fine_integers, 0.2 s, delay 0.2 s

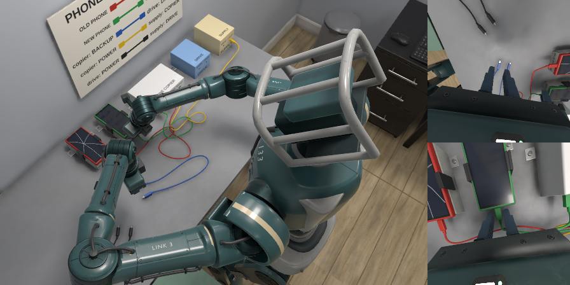R 578 67 53, 31 1 -95, 1 -100 -1, 23. L 405 242 143, -1 0 -100, 95 -32 -1, 20. Base. Camera -4 475 1122, 27 -44 -85, -80 -60 5
57762,6711,5299,-30896,-151,-4970,2277,40542,24209,14265,-25486,-18336,111,2001,0,0,0

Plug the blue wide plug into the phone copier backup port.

57183,6563,6380,-30911,-132,-4953,2351,40546,23895,13396,-25485,-18335,114,2000,7,1,0
